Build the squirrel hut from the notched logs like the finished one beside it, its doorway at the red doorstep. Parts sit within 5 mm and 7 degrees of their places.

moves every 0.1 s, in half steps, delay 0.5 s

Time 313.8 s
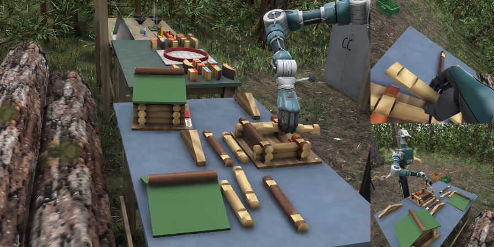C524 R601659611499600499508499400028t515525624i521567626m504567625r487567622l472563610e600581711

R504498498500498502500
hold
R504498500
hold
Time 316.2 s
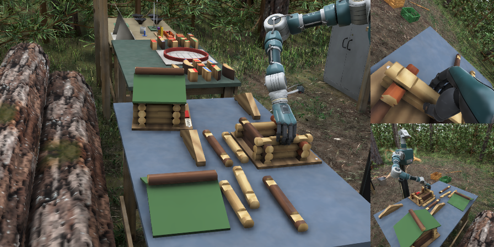C524 R601674617498600499528500404028t515525624i521567626m504567625r487567622l472563610e602586710

Rt500498500i500503500m500503500r500503500l500504500
Rt500492500i500509500m500508500r500510500l501510500
Rt500493500m500508500l500513500
Rt500495500l500512499
Rr501502499
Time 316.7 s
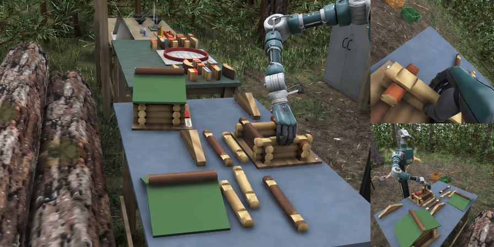C524 R601674617498600499528500404032t515522624i521569626m504569626r487569622l472564610e602586710

R504494500l500504500
R504474500m500501500
R500452500500502500500
R490440503502512500500
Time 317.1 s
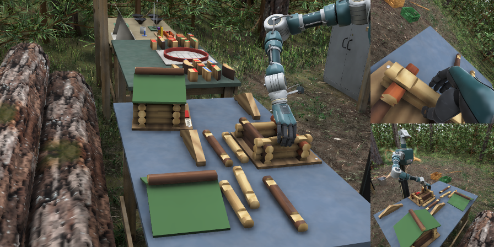C524 R601674617498600499528500404047t515516625i521578626m504577626r487578622l473576610e602586710

R481440508504524500500
R473450509504532501500
R469466512504536501500
R465478512504538500500
